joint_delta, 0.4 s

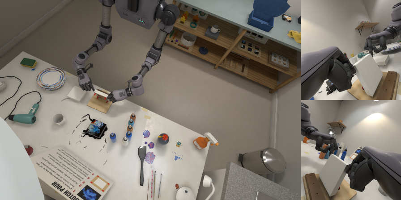R joints 8 1 95 66 -59 -50, 545 -74 856, 26 61 -75, 62 48 61, 0, tips 21 44 80, 20 45 124, 5 43 74, -11 40 67, -27 38 60. L joints 5 -5 99 57 -55 -48, 540 54 857, 32 -58 -75, -67 43 -61, 0, tips 21 -44 80, 20 -45 123, 5 -44 74, -11 -40 66, -27 -38 60. Torso joints 462. Base. Camera 978 414 1914, -47 -7 -88, -41 90 14

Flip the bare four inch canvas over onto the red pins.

R503510510512483509500t500501500i501511503m500500500r500500500l500500500 L488477524472500514500t500500500i501488504m500500500r500500500l500500500 B500500500
